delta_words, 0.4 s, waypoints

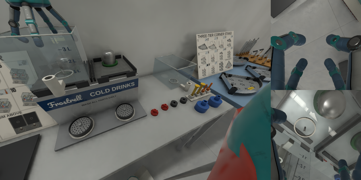R -271 60 323, -1 100 1, 91 0 40, 114, tips 0 -59 117, 91 0 112, 0 69 125, -89 0 114. L -458 161 -195, -1 100 1, 79 0 62, 45, tips 0 30 123, 29 0 123, 0 -29 123, -29 0 123. Base. Head -38 40. Camera 1104, 0 64 77, 100 0 0

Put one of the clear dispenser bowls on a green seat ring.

R right 1 down 6 near 1 tipaway 0 open 12t500440448i531500446m500553433r468500444 L right 0 open 1i501500500m500499500r499500500 B500500500
